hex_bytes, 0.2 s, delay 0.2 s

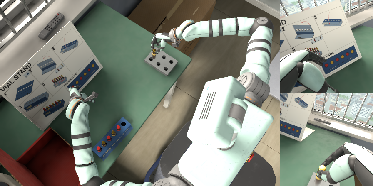R 82 1248 725, -34 86 -38, -75 0 66, 3, tips 13 27 104, 13 50 106, 6 36 55. L -225 1216 485, 34 88 33, 77 -5 -64, 81, tips 13 11 103, 18 -89 104, 3 -89 105. Base. Camera 1367, 1 93 37, 100 -1 0

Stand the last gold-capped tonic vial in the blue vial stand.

9E477794B86E804728FFF8008008008008008008018077F47FC7FF7FF800800800000800800800800800800800800800800800800
